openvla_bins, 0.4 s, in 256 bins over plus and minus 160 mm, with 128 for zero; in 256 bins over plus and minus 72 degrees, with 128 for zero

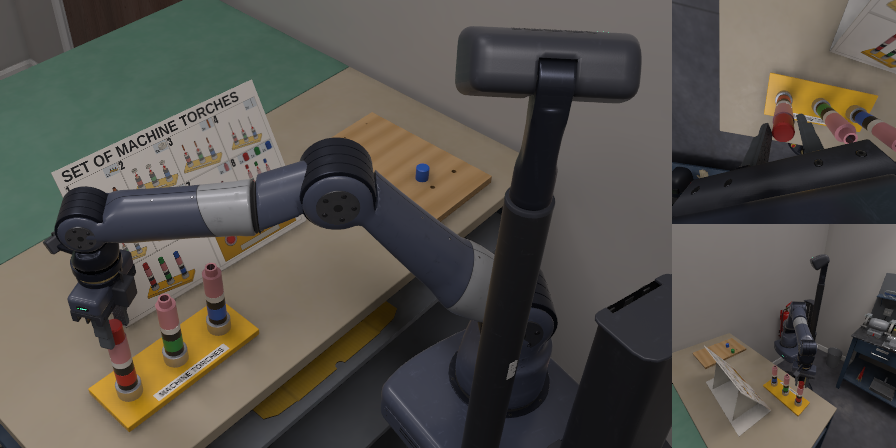R -334 159 1274, -1 74 68, 26 -65 71, 38. Base. Camera 1147, 0 -74 -67

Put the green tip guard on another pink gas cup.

140 99 118 128 129 128 95 128 128 128
